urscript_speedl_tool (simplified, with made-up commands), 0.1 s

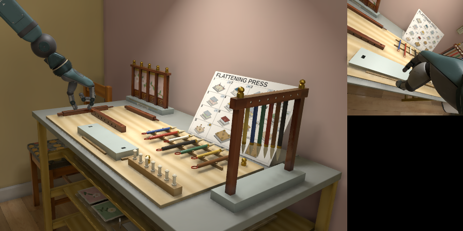R -304 296 1099, -2 100 5, 95 1 32, 18, tips 16 23 124, 16 70 125, 6 44 75. Base. Camera 462, 1 28 96, 100 -5 0

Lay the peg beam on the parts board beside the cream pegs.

speedl(in_tool([0.234, 0.117, 0.063, 0.03, 0.04, -0.34]), a=5)
rq_move(202)
set_thumb([0.000, 0.000, 0.000])
set_index([0.000, 0.000, 0.000])
set_middle([0.000, 0.000, 0.000])
set_base([0.000, 0.000, 0.00])
